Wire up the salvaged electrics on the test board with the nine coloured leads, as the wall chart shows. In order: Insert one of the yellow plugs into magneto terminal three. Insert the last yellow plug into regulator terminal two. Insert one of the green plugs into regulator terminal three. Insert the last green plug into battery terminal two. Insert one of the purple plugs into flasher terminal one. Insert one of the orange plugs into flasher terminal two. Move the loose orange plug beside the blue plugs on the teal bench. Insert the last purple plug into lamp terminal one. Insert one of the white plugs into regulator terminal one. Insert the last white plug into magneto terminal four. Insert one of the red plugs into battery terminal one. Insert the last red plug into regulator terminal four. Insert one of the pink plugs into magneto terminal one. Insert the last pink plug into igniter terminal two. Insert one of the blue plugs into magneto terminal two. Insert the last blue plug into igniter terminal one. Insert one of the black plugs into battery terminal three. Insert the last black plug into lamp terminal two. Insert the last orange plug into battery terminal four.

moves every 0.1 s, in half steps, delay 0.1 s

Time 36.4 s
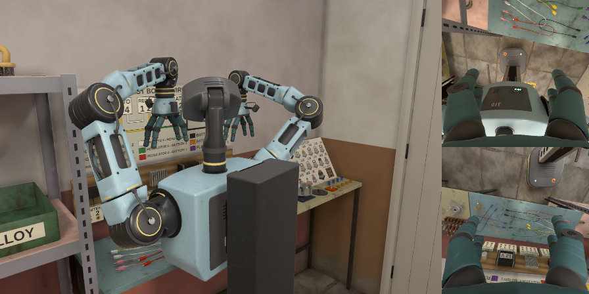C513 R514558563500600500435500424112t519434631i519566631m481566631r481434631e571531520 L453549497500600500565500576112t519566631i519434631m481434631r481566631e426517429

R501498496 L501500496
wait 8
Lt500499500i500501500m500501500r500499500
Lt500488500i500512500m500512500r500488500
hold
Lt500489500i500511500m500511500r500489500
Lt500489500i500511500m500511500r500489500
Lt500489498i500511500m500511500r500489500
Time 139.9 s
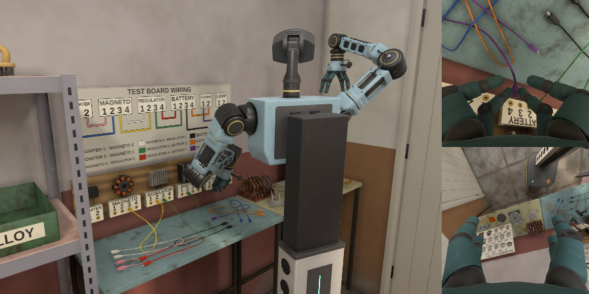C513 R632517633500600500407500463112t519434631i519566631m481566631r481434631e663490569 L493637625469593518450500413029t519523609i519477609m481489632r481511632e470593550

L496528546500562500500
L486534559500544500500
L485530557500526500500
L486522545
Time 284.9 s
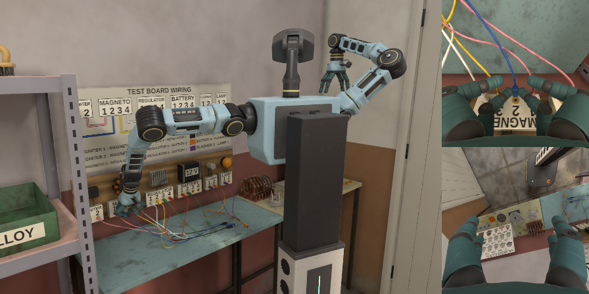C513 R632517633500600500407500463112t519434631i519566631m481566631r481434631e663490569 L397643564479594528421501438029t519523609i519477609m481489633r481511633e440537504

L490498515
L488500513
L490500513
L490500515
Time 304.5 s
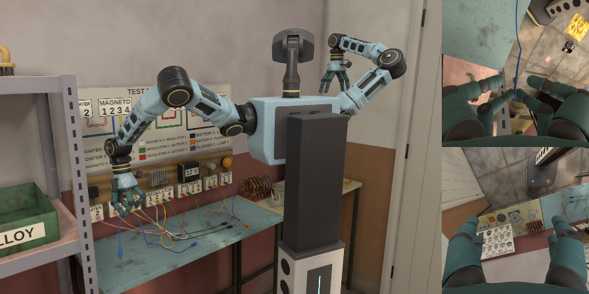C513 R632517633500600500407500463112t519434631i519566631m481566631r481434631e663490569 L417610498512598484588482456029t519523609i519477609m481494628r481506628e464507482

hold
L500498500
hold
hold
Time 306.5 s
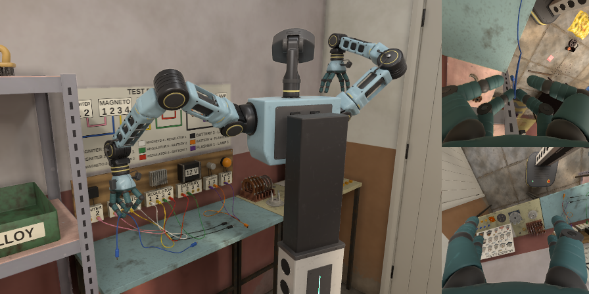C513 R632517633500600500407500463112t519434631i519566631m481566631r481434631e663490569 L414614503510598484587484454029t519523609i519477609m481494628r481506628e460510484

L474544559505518511500
L477546557505520511500
L479548556506522513500
L481552554507522511500
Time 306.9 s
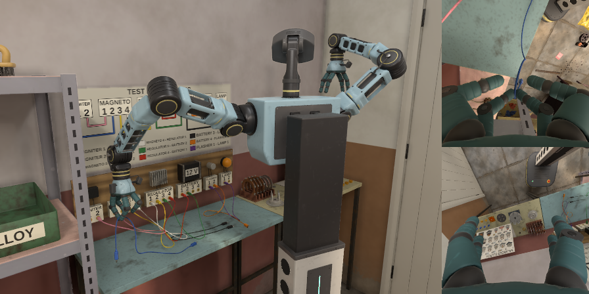C513 R632517633500600500407500463112t519434631i519566631m481566631r481434631e663490569 L409622513503599485582489444029t519523609i519477609m481494628r481506628e453516489

L483554552507520511500
L490558549507520511500
L496560548507518511500
L508560547505516509500
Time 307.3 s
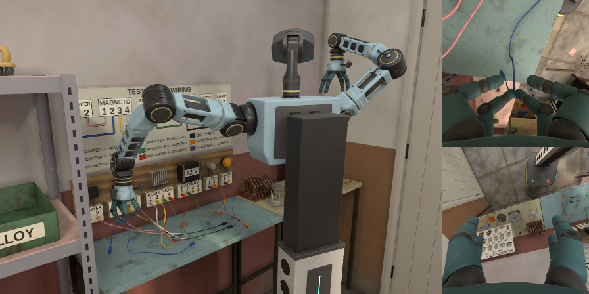C513 R632517633500600500407500463112t519434631i519566631m481566631r481434631e663490569 L407631521496599489576495435029t519523609i519477609m481494628r481506628e448522493

L520558549505512507500
L532552550
L542548552
L546546550
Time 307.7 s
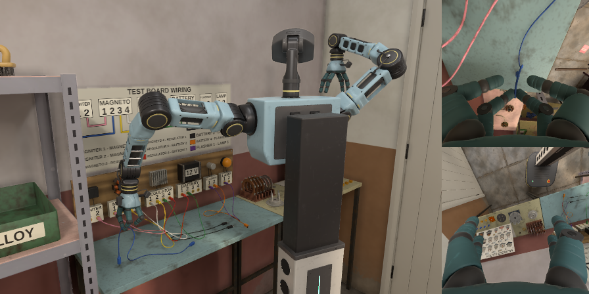C513 R632517633500600500407500463112t519434631i519566631m481566631r481434631e663490569 L409640529492599491572499430029t519523609i519477609m481494628r481506628e444528497

L548546549
L546548546
L545550544
L543554542
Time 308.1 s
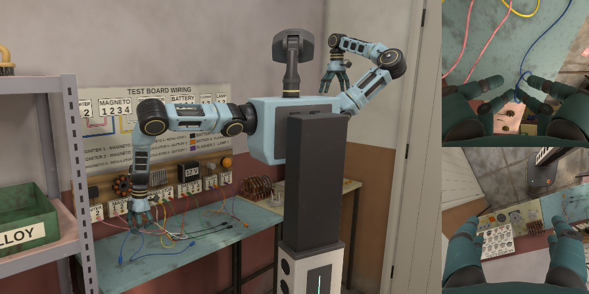C513 R632517633500600500407500463112t519434631i519566631m481566631r481434631e663490569 L416648537492599491572500430029t519523609i519477609m481494628r481506628e442534501

L541558540
L538562535
L532562530
L527558526
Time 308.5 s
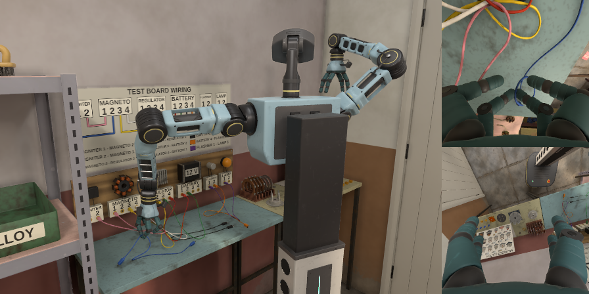C513 R632517633500600500407500463112t519434631i519566631m481566631r481434631e663490569 L423657543492599491572500430029t519523609i519477609m481494628r481506628e440542506

L522550521
L516538514
L511526507
L508514503
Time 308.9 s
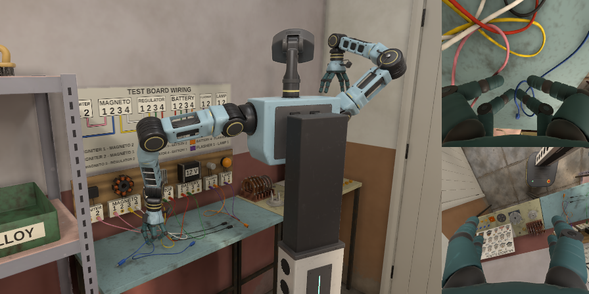C513 R632517633500600500407500463112t519434631i519566631m481566631r481434631e663490569 L426665547492599491572500430029t519523609i519477609m481494628r481506628e439548509

L504508501
hold
hold
hold
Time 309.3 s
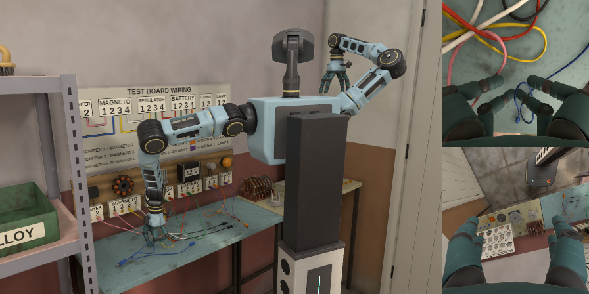C513 R632517633500600500407500463112t519434631i519566631m481566631r481434631e663490569 L426667547492599492572500430029t519523609i519477609m481494628r481506628e439549510

hold
hold
hold
hold
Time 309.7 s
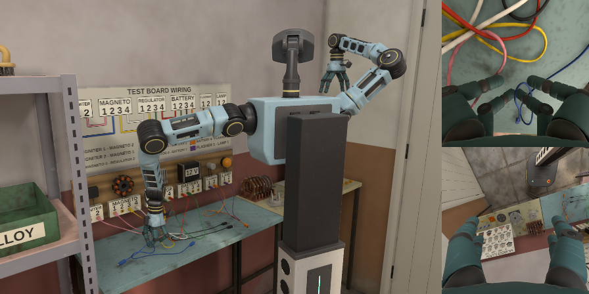C513 R632517633500600500407500463112t519434631i519566631m481566631r481434631e663490569 L426667547492599492572500430029t519523609i519477609m481494628r481506628e439549510

hold
hold
Lm500488503r500512503
hold
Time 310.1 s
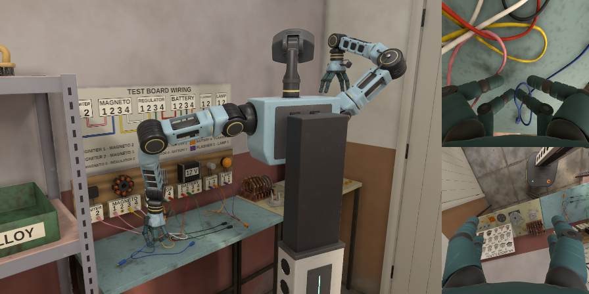C513 R632517633500600500407500463112t519434631i519566631m481566631r481434631e663490569 L426667547492599492572500430029t519523609i519477609m481494628r481506628e439549510

hold
hold
hold
hold
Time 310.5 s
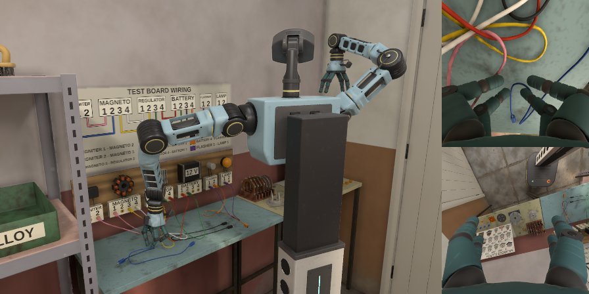C513 R632517633500600500407500463112t519434631i519566631m481566631r481434631e663490569 L426667547492599492572500430029t519523609i519477609m481483631r481517631e439549510

hold
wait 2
L504496497
L507492493
L512484485
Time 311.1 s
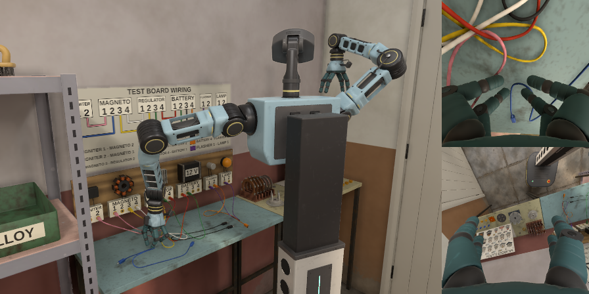C513 R632517633500600500407500463112t519434631i519566631m481566631r481434631e663490569 L426667547492599492572500430029t519523609i519477609m481482631r481518631e439549510

L515476478498502502500
L518466472493502507500
L514458470489504511500
L506456469486504514500
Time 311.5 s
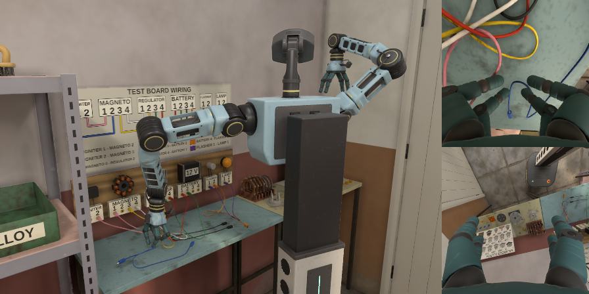C513 R632517633500600500407500463112t519434631i519566631m481566631r481434631e663490569 L428663544490599490571500430029t519523609i519477609m481482631r481518631e440544507

L496456471484504516500
L489460476486504514500
L486466482488504513500
L488474486491502509500
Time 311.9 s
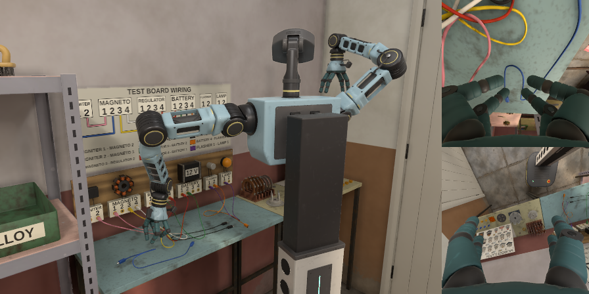C513 R632517633500600500407500463112t519434631i519566631m481566631r481434631e663490569 L428656539482597483569500428029t519523609i519477609m481482631r481518631e440540504

L491482491
L495490493
hold
hold
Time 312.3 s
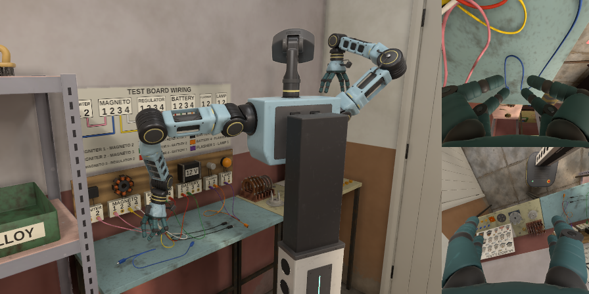C513 R632517633500600500407500463112t519434631i519566631m481566631r481434631e663490569 L426653538479596480569500428029t519523609i519477609m481482631r481518631e440539504

hold
L493502495
L483504490500498502500
L466508484498492502500
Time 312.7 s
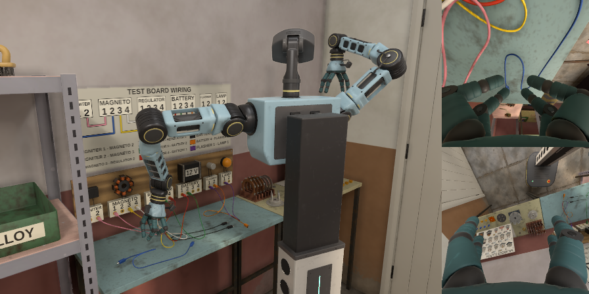C513 R632517633500600500407500463112t519434631i519566631m481566631r481434631e663490569 L425653538479596480569500428029t519523609i519477609m481482631r481518631e440539504

L449512475496486503500
L431518469495480505500
L422520466495478507500
L426520466495482505500
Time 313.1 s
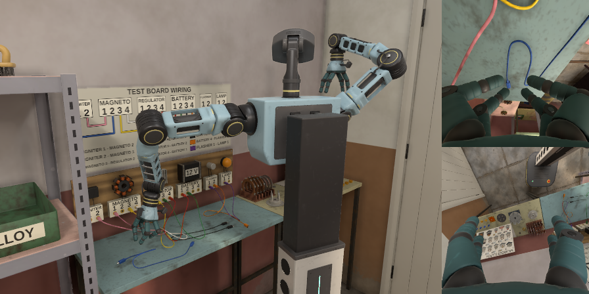C513 R632517633500600500407500463112t519434631i519566631m481566631r481434631e663490569 L415656533479595475575500434029t519523609i519477609m481482631r481518631e440541505

L433516469496488503500
L451512476
L466506482500496502500
L481502490
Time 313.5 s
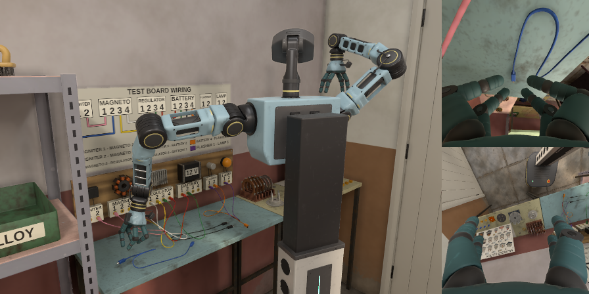C513 R632517633500600500407500463112t519434631i519566631m481566631r481434631e663490569 L407658529479594472579499438029t519523609i519477609m481482631r481518631e440543506

hold
L498500498
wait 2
L500504500
L500510500
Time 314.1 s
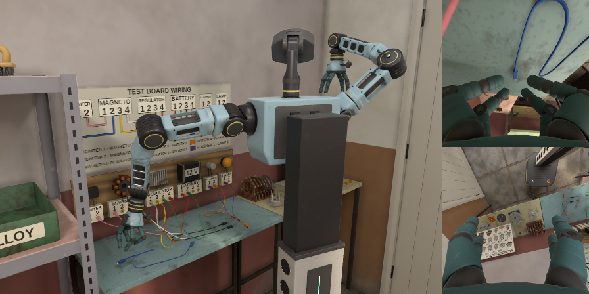C513 R632517633500600500407500463112t519434631i519566631m481566631r481434631e663490569 L405659528479594473579500439029t519523609i519477609m481482631r481518631e439544507

L500520500500502500500
L500528498
L500538498
L500544498500502502500
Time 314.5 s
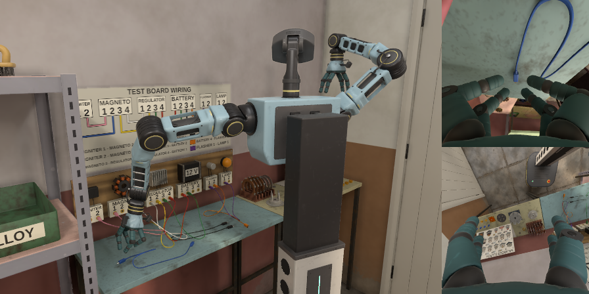C513 R632517633500600500407500463112t519434631i519566631m481566631r481434631e663490569 L405662528479594473579500438029t519523609i519477609m481482631r481518631e439547508

L502542498
L502536500
L502528500
L500518500500500500500
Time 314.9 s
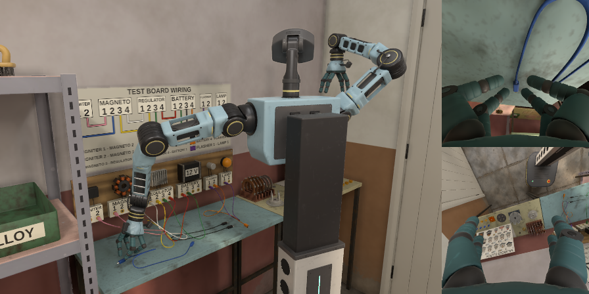C513 R632517633500600500407500463112t519434631i519566631m481566631r481434631e663490569 L405668528478594473578500438029t519523609i519477609m481482631r481518631e439551510

L502510498
L502504498
hold
hold
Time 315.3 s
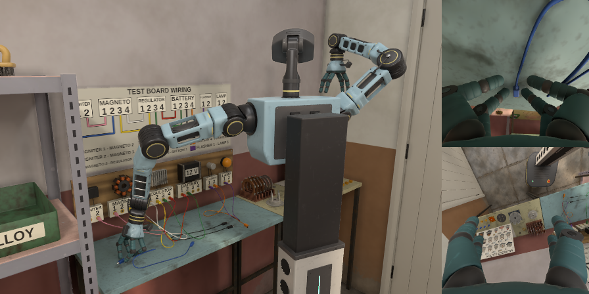C513 R632517633500600500407500463112t519434631i519566631m481566631r481434631e663490569 L405671528478594473578500438029t519523609i519477609m481482631r481518631e440553511

hold
L500500500m500510500r500490500
hold
hold
Lm500506500r500494500
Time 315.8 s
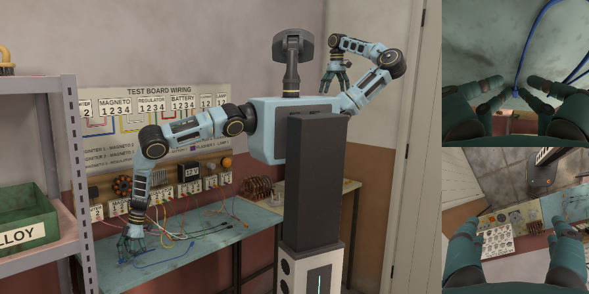C513 R632517633500600500407500463112t519434631i519566631m481566631r481434631e663490569 L405670528478594472578500438029t519523609i519477609m481488632r481512632e440553511

Lm500510498r500490498
Lm500513496r500487497
Lm500516494r500485495
Lm500518492r500483493
Lr500482492
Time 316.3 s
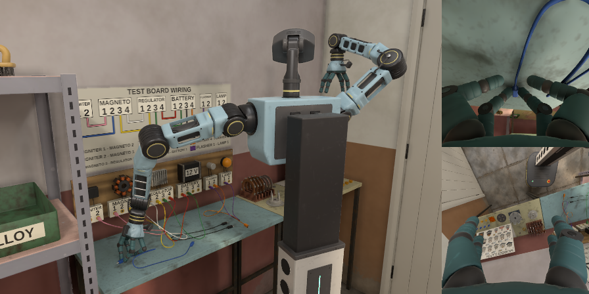C513 R632517633500600500407500463112t519434631i519566631m481566631r481434631e663490569 L405670528478594472578500438029t519523609i519477609m481489633r481512633e440553511

Lm500518492
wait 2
L500488498
L502472500500504500500
L503448506500518500500
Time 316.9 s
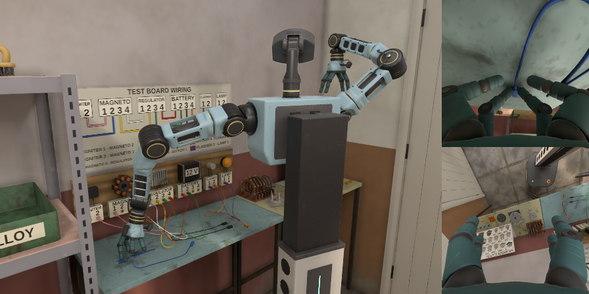C513 R632517633500600500407500463112t519434631i519566631m481566631r481434631e663490569 L405670528478594472578500438029t519523609i519477609m481489633r481511633e440552511

L505430511500536500500
L508424519500556500500
L507428523500568500500
L507438527500576500500
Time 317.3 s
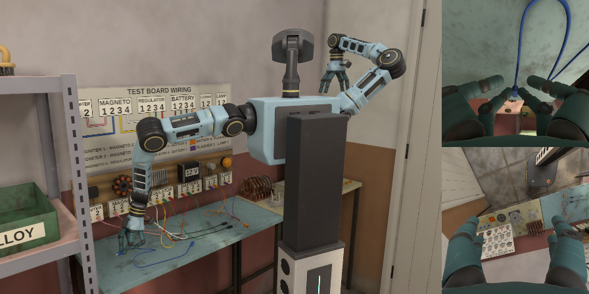C513 R632517633500600500407500463112t519434631i519566631m481566631r481434631e663490569 L405660530473594477564500423029t519523609i519477609m481489633r481511633e440543506

L507446527500580500500
L505452527500582500500e512454469
L503456525500582500500e514458472
L501458526502582500500e513464475
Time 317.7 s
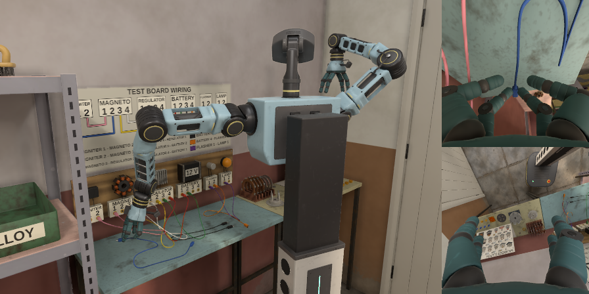C513 R632517633500600500407500463112t519434631i519566631m481566631r481434631e663490569 L406652535466594489531500405029t519523609i519477609m481489633r481511633e441536502

L501460526500582500500e513464479
L496462528500582500500
L494464531500582500500
L491468537502580500500
